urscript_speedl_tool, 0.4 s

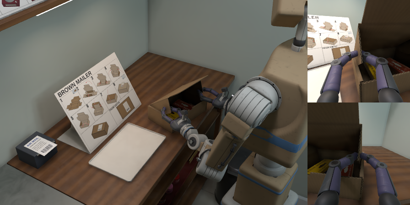R 227 950 1419, -78 -9 62, 62 0 78, 1, tips 0 -8 145, 0 9 146. L 58 945 1267, -53 -10 84, 85 0 53, 0, tips 0 6 144, 0 -7 144. Base. Camera 1058, 0 58 81, 100 0 0

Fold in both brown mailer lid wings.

speedl(in_tool([0.000, -0.001, 0.001, 0.00, 0.00, 0.00]), a=5) # right
rq_move(92) # right
set_thumb([0.000, -0.099, 0.002]) # right
set_index([0.000, 0.121, -0.004]) # right
speedl(in_tool([-0.001, -0.001, 0.000, 0.00, 0.00, 0.00]), a=5) # left
rq_move(255) # left
set_thumb([0.000, -0.003, -0.004]) # left
set_index([0.000, -0.003, 0.002]) # left
set_base([0.000, 0.000, 0.000])
